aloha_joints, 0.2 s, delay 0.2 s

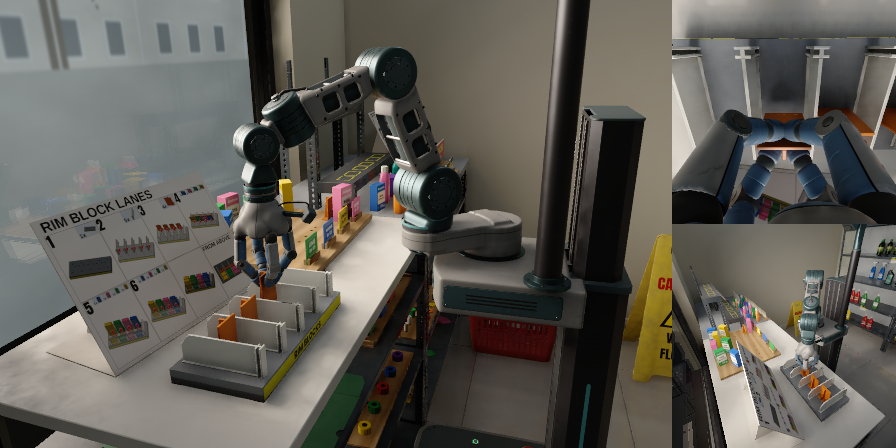R joints -38 -8 15 104 0 61 1, 454 363 981, 0 0 -100, 72 69 0, 4, tips 0 -11 155, 11 0 155, 0 12 157, -12 0 157. Torso joints 595. Base. Camera 5 1202 1395, 32 -89 -31, -94 -33 -4
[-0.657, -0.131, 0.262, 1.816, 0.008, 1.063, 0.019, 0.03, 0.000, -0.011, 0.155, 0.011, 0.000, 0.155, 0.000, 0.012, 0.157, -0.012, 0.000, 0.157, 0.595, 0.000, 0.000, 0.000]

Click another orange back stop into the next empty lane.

[-0.654, -0.131, 0.260, 1.824, 0.005, 1.053, 0.018, 0.00, -0.001, 0.010, 0.142, -0.021, 0.002, 0.130, -0.003, -0.028, 0.124, 0.028, 0.002, 0.124, 0.595, 0.000, 0.000, 0.000]
